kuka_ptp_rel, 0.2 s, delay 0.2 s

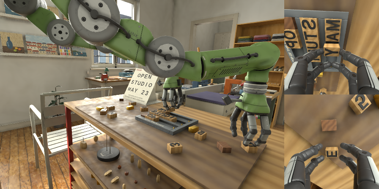R joints 25 42 10 46 138 122 62, 606 -442 54, 0 0 -100, 62 78 0, 44, tips 18 -30 147, 18 30 147, -18 29 146, -18 -29 146. L joints -26 49 21 18 158 100 1, 630 -109 70, 2 -17 -99, 99 12 0, 34, tips 18 24 147, 18 -26 147, -18 -7 141, -18 7 141. Torso joints 710. Base. Camera 42 -614 285, 60 78 -20, 80 -60 3

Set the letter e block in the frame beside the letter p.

R: PTP_REL {A1 0.02, A2 0.18, A3 -0.15, A4 -0.17, A5 0.12, A6 -0.18, A7 0.09}
R: GRIP(44.1)
L: PTP_REL {A1 0.01, A2 0.56, A3 -0.67, A4 -0.14, A5 0.13, A6 -0.30, A7 0.09}
L: GRIP(19.4)
